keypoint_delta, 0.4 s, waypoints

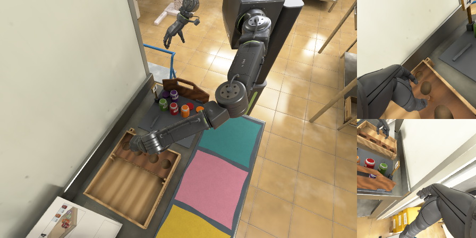R -39 635 867, 0 100 0, -90 0 -43, 81, tips 13 -10 103, 18 89 104, 3 90 105, -11 90 102, -24 88 86. L -183 746 319, 0 100 0, 88 0 -47, 24, tips 12 -14 104, 13 -65 105, 6 -37 62, -8 -34 55, -18 -33 50. Base. Camera 857, -3 85 52, 100 3 0

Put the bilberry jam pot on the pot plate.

R500500500 L535479586507500496493500505t500507500i500493500m500500500r500500500l500500500 B500500500
